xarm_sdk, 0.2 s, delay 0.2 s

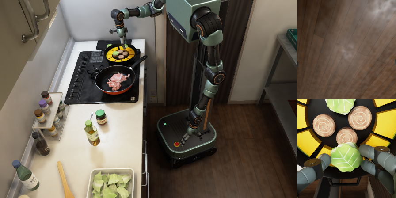R 367 -371 998, -7 4 -100, -35 -94 -1, 38, tips 0 -29 145, 12 24 147, -12 27 147. L 140 316 555, 10 9 -99, -99 4 -9, 126, tips 0 75 145, 12 -74 147, -12 -74 147. Base. Camera 735 1207 2063, -22 -66 -72, -93 36 -5
right.set_servo_cartesian([366.6, -371.3, 997.6, -179.4, 4.3, -20.5])
right.set_gripper_position(256)
right.move_thumb(0.0, -29.2, 145.3)
right.move_index(11.5, 24.2, 146.5)
right.move_middle(-11.5, 27.3, 146.5)
left.set_servo_cartesian([140.0, 316.3, 554.6, -174.6, 5.6, -91.5])
left.set_gripper_position(850)
left.move_thumb(0.0, 75.1, 145.5)
left.move_index(11.5, -74.1, 146.5)
left.move_middle(-11.5, -74.1, 146.5)
base.move(0.0, 0.0, 0.0)

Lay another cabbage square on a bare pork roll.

right.set_servo_cartesian([348.7, -361.3, 997.6, -179.4, 5.8, -25.8])
right.set_gripper_position(158)
right.move_thumb(0.0, -25.9, 144.6)
right.move_index(11.5, 22.0, 145.9)
right.move_middle(-11.5, 24.0, 145.8)
left.set_servo_cartesian([139.9, 316.3, 554.6, -174.6, 5.6, -91.5])
base.move(0.1, -0.1, 0.0)
